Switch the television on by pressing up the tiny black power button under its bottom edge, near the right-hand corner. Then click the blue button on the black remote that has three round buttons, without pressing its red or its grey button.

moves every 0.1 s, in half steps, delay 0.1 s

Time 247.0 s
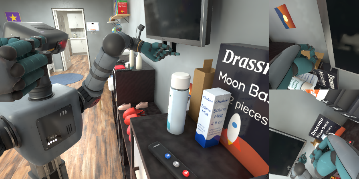C522 R461505317525486596596513477000t521544580i517547624m506544574r490540566l478539559e408573263 L538524428558479422430437465000t533422594i529390621m505459564r490463558l478463554e480515392

L507506492471504480500
L507506490469502481500
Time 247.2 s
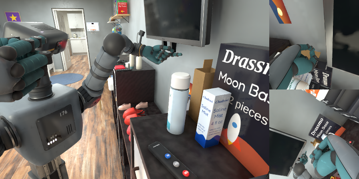C522 R461505317525486596596513477000t521544580i517547624m506544574r490540566l478539559e408573263 L540524427556469423426439472000t533422594i529390621m505459564r490463558l478463554e481515394

L508506490469500481500
L508508490469500481500
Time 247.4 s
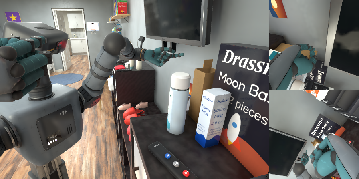C522 R461505317525486596596513477000t521544580i517547624m506544574r490540566l478539559e408573263 L541524426551453428420443481000t533422594i529390621m505459564r490463558l478463554e481514395

L507508490470500483500
L507508492470498483500
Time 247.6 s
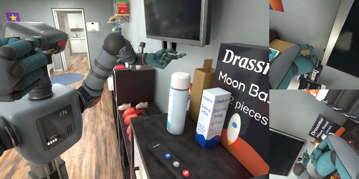C522 R461505317525486596596513477000t521544580i517547624m506544574r490540566l478539559e408573263 L542525425547441435416447488000t533422594i529390621m505459564r490463558l478463554e481514395

L509508491469498481500e499498512
L512508492470496483500
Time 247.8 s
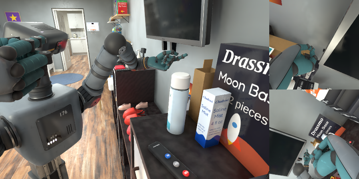C522 R461505317525486596596513477000t521544580i517547624m506544574r490540566l478539559e408573263 L543525424543430443413452493000t533422594i529390621m505459564r490463558l478463554e481514396

L515510493470494483500
L514510496474496486500
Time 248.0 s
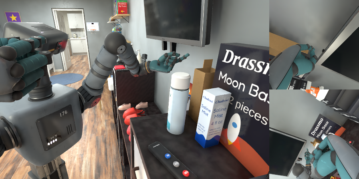C522 R461505317525486596596513477000t521544580i517547624m506544574r490540566l478539559e408573263 L544526424539421452410457497000t533422594i529390621m505459564r490463558l478463554e481514398

L510508498480496490500
L506504499487498495500
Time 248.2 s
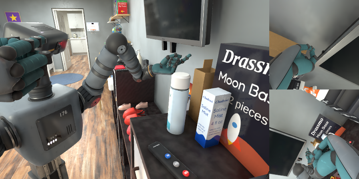C522 R461505317525486596596513477000t521544580i517547624m506544574r490540566l478539559e408573263 L546527423535416459408462499000t533422594i529390621m505459564r490463558l478463554e482515399

hold
L496498502500500500500
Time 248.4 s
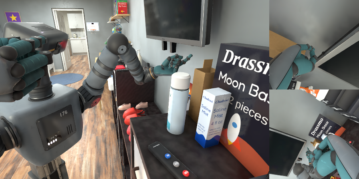C522 R461505317525486596596513477000t521544580i517547624m506544574r490540566l478539559e408573263 L547528423533412467406465501000t533422594i529390621m505459564r490463558l478463554e483515400

hold
hold
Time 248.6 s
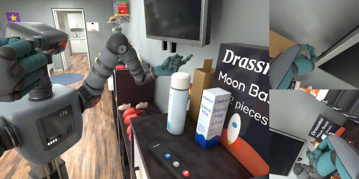C522 R461505317525486596596513477000t521544580i517547624m506544574r490540566l478539559e408573263 L547527424533412467406465501000t533422594i529390621m505459564r490463558l478463554e483515400

L498500501
L499498503
L500486504
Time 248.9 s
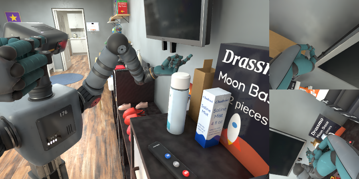C522 R461505317525486596596513477000t521544580i517547624m506544574r490540566l478539559e408573263 L547527423533412467406465501000t533422594i529390621m505459564r490463558l478463554e483515400

L501474506
L501470506
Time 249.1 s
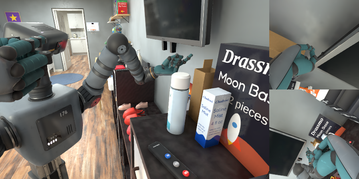C522 R461505317525486596596513477000t521544580i517547624m506544574r490540566l478539559e408573263 L547526424533412467406465501000t533422594i529390621m505459564r490463558l478463554e482515400

L500472504e484490499
L499476503
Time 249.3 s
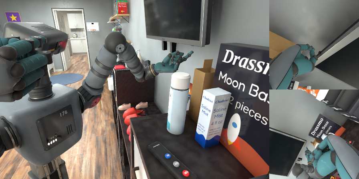C522 R461505317525486596596513477000t521544580i517547624m506544574r490540566l478539559e408573263 L548523424533412467406465501000t533422594i529390621m505459564r490463558l478463554e480514399

L498478501
L498482501
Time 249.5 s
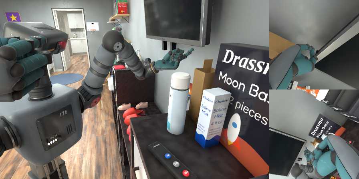C522 R461505317525486596596513477000t521544580i517547624m506544574r490540566l478539559e408573263 L548520425533412466406465501000t533422594i529390621m505459564r490463558l478463554e479512399

L498486501
L496488502
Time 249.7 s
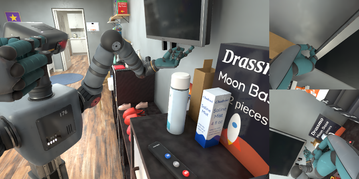C522 R461505317525486596596513477000t521544580i517547624m506544574r490540566l478539559e408573263 L548518425533412466406465501000t533422594i529390621m505459564r490463558l478463554e477512398

hold
L496508502i500501500
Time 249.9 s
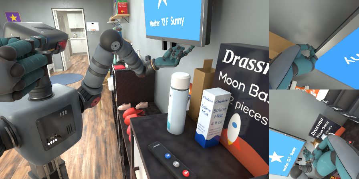C522 R461505317525486596596513477000t521544580i517547624m506544574r490540566l478539559e408573263 L548517425533412467407464501000t533422594i529389621m505459564r490463558l478463554e477512398

L498522501
L498536501i500502501
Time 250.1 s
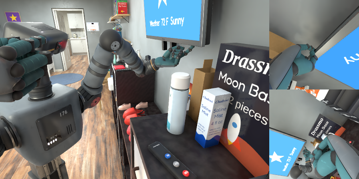C522 R461505317525486596596513477000t521544580i517547624m506544574r490540566l478539559e408573263 L548518425533412467407464501000t533422594i529389621m505459564r490463558l478463554e477512398

L498542501e529514515
L497528503
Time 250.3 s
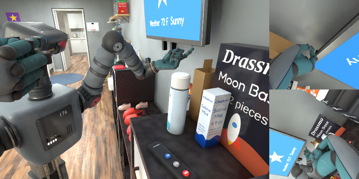C522 R461505317525486596596513477000t521544580i517547624m506544574r490540566l478539559e408573263 L548522424533412467406465501000t533422594i529390621m505459564r490463558l478463554e480513399

L497508503
hold
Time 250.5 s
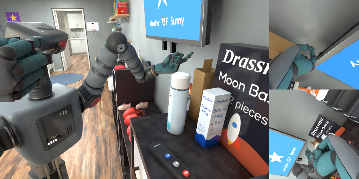C522 R461505317525486596596513477000t521544580i517547624m506544574r490540566l478539559e408573263 L548525425533412467406465501000t533422594i529391622m505459564r490463558l478463554e482514401

hold
hold
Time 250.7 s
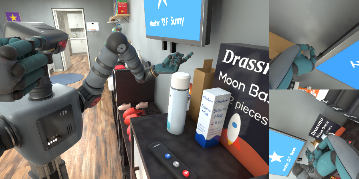C522 R461505317525486596596513477000t521544580i517547624m506544574r490540566l478539559e408573263 L548525425533412467406465501000t533422594i529391622m505459564r490463558l478463554e482514401

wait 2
L496498502
hold
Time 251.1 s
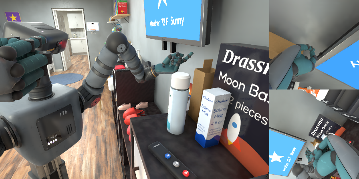C522 R461505317525486596596513477000t521544580i517547624m506544574r490540566l478539559e408573263 L548525425533412467406465501000t533422594i529391622m505459564r490463558l478463554e482514401

hold
R499500503497500499500 L495500503
R509512509491502500500 L482500513498498505500
